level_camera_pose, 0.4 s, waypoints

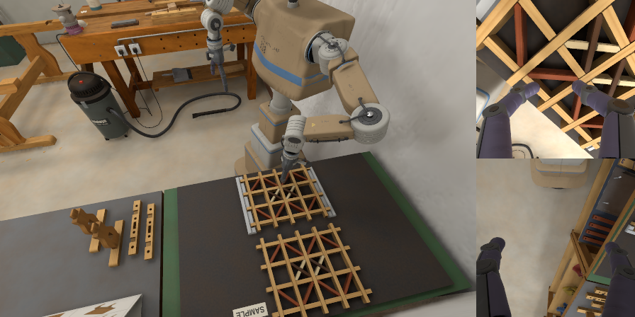R -105 542 865, 0 100 0, 44 0 -90, 126, tips 0 -74 146, 0 74 147. L 178 806 523, 0 100 0, -43 0 -90, 41, tips 0 29 146, 0 -29 147. Base. Camera 881, -3 79 61, 100 4 0
R474636466500600500544500410126t500500500i500500500 L545701381500600500457500410041t500500500i500500500 B500500500

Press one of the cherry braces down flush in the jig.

L546703381500600500445500417041
